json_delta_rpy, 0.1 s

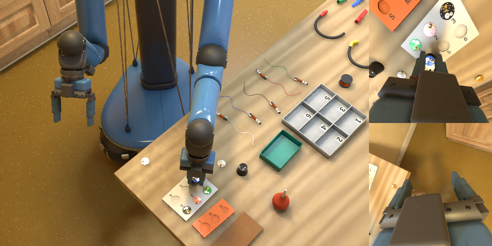R 511 -284 938, 63 -10 -77, -30 -95 -12, 94. L 687 62 827, 12 -3 -99, -24 -97 0, 25. Camera 1318 -63 2156, -53 7 -85, 11 99 2

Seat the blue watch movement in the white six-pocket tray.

{"left": {"position": {"x": 0.3, "y": 0.0, "z": -2.6}, "grip": 0.21}}
